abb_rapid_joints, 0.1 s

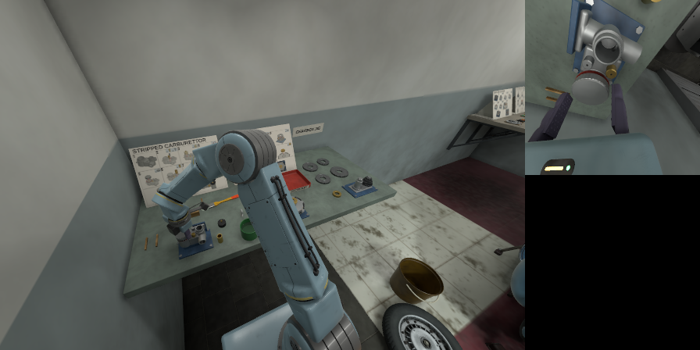R joints -10 36 31 104 -39 54 -88, 486 262 899, 0 0 -100, -80 -60 0, 62. Torso joints 465. Camera 21 151 1468, 74 -31 -60, -38 -92 0
MoveAbsJ [-9.8,35.5,30.9,104.4,-38.7,54.4,-88.4], vmax, fine, tool0;
g_MoveTo 62.0;
Set_torso [465.2];

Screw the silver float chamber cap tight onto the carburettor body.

MoveAbsJ [-5.5,37.3,35.9,103.4,-44.4,56.8,-111.2], vmax, fine, tool0;
